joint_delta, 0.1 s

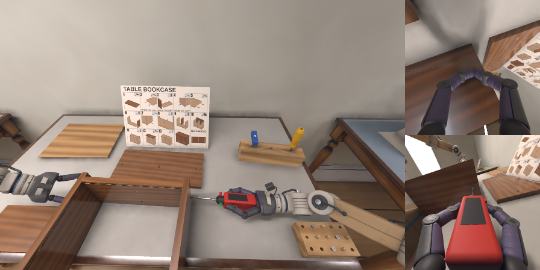R joints 29 38 -64 72 -31 50 126, 338 -93 72, 7 100 -5, 95 -8 -31, 34, tips 0 -24 145, 0 27 145. L joints 68 71 -100 70 -39 49 -93, 371 413 75, 19 -72 -67, 94 -7 35, 0, tips 0 10 140, 0 -2 142. Torso joints 526. Base. Head 0 44. Camera 101 1 620, 72 0 -70, 0 -100 0

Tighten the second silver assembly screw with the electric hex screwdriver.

R499491504502496494515485t500539478i500444462 L499498501504501500501500t500500500i500505498 B500500500
